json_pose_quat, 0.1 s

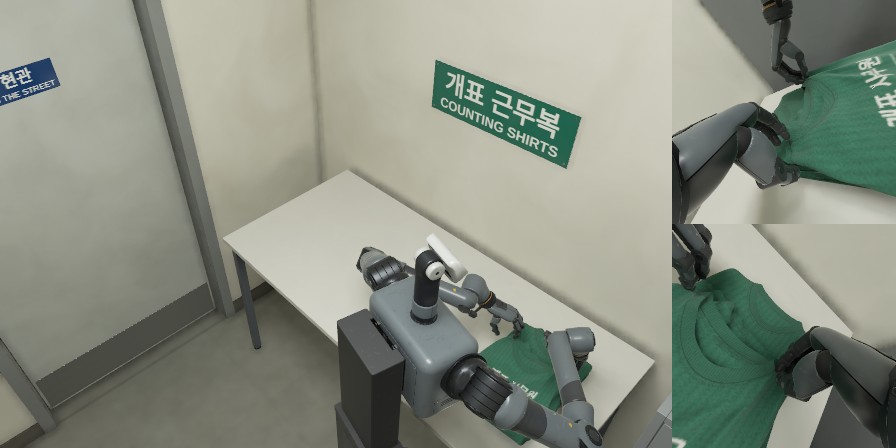R 558 -104 93, -30 -11 -95, 88 35 -32, 0, tips 18 44 121, 25 59 125, 6 58 124, -13 53 121. L 503 106 91, 9 -16 -98, -72 67 -17, 42, tips 17 -18 124, 26 -76 125, 6 -76 125, -15 -76 121. Base. Camera -532 -728 1668, 33 68 -65, 89 -46 -4
{"right": {"position": [0.558, -0.104, 0.093], "rotation": [0.096, -0.556, -0.815, 0.132], "gripper": 0.000, "thumb": [0.018, 0.044, 0.121], "index": [0.025, 0.059, 0.125], "middle": [0.006, 0.058, 0.124], "ring": [-0.013, 0.053, 0.121]}, "left": {"position": [0.503, 0.106, 0.091], "rotation": [0.011, -0.394, 0.914, -0.091], "gripper": 0.042, "thumb": [0.017, -0.018, 0.124], "index": [0.026, -0.076, 0.125], "middle": [0.006, -0.076, 0.125], "ring": [-0.015, -0.076, 0.121]}, "base": [0.000, 0.000, 0.000]}

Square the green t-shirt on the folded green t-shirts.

{"right": {"position": [0.558, -0.105, 0.093], "thumb": [0.020, 0.063, 0.111], "index": [0.024, 0.042, 0.118], "middle": [0.006, 0.051, 0.121]}, "left": {"position": [0.498, 0.110, 0.090], "rotation": [0.013, -0.331, 0.937, -0.115], "thumb": [0.017, -0.017, 0.124], "index": [0.026, -0.075, 0.125], "ring": [-0.015, -0.075, 0.121]}}
